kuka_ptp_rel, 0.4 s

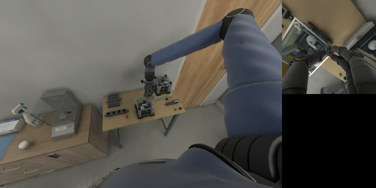R joints 105 38 -128 112 -61 -3 -148, 702 -247 164, 4 -4 -100, 61 -79 6, 13, tips 0 -18 176, 15 17 178, -15 17 178. Torso joints 893. Base. Head -14 48. Camera 134 -27 856, 64 -16 -75, -25 -97 0

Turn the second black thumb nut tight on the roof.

PTP_REL {A1 -3.36, A2 0.46, A3 4.95, A4 -2.43, A5 -4.86, A6 1.57, A7 39.30}
GRIP(0.0)
SET_thumb({thumb_x 0.0, thumb_y 2.1, thumb_z -1.1})
SET_index({index_x 0.0, index_y -2.6, index_z -1.7})
SET_middle({middle_x 0.0, middle_y -3.2, middle_z -1.6})
SET_torso({t1 1.8})
